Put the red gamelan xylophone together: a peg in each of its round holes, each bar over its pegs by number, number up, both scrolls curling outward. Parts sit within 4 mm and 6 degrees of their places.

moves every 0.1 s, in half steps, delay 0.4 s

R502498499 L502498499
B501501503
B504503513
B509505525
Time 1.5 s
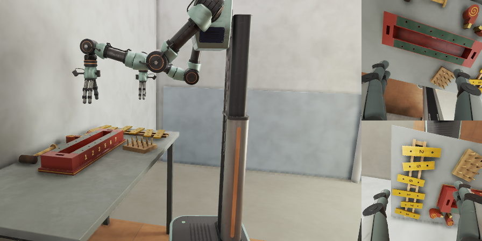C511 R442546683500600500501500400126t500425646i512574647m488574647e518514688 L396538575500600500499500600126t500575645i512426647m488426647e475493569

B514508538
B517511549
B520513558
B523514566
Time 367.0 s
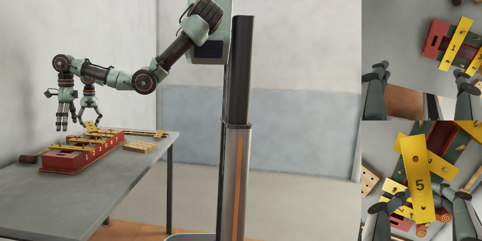C511 R384574599499600495402498479038t500471645i512525647m488527646e465513611 L388557522500600500496500600126t500575645i512426647m488426647e467512518

R503494503496564501500
R503492503496566501500
R505494504498566501500
R503494503499566502500
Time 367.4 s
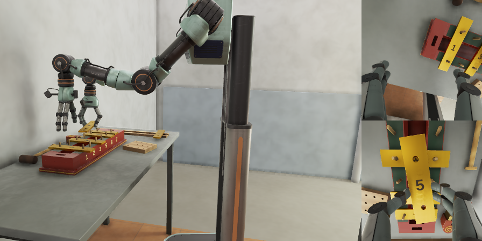C511 R384575600496600495404498527038t500471645i512525647m488527646e466515612 L388557522500600500496500600126t500575645i512426647m488426647e467512518

R504494501497564503500
R504494501497566503500
R504494501499566504500
R503494503499566504500
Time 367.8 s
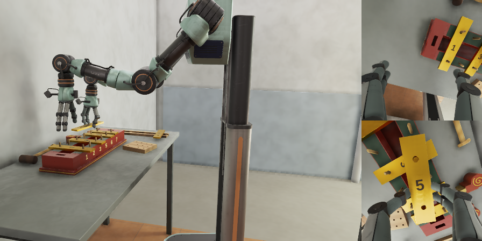C511 R384574601493600496427498569038t500471645i512525647m488527646e468516612 L388557522500600500496500600126t500575645i512426647m488426647e467512518

R503494503499564504500
R503494503499566502500
R504494501499562502500
R504494501499556504500
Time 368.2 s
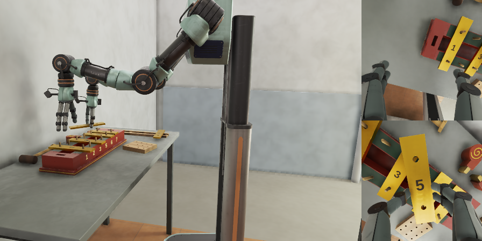C511 R384574601489599498468498595038t500471645i512525647m488527646e470518611 L388557522500600500496500600126t500575645i512426647m488426647e467512518

R504494501501546504500
R504494501501534502500
R502494501499522502500
R502494501499512502500
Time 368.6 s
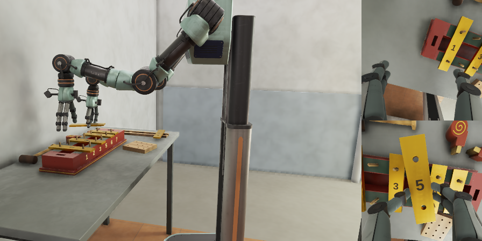C511 R384574602488599503513499599038t500471645i512525647m488527646e471518609 L388557522500600500496500600126t500575645i512426647m488426647e467512518

hold
hold
R504494499500500500500
hold
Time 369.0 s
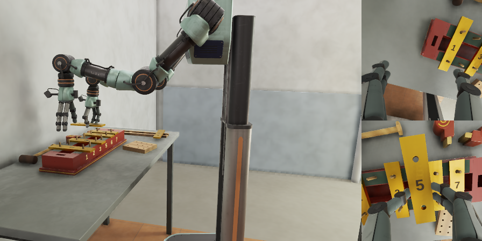C511 R384574602488599505531499595038t500471645i512525647m488527646e471518609 L388557522500600500496500600126t500575645i512426647m488426647e467512518

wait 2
B497502500
B489509500
B481515500
R510490495 B479516500
B487510500
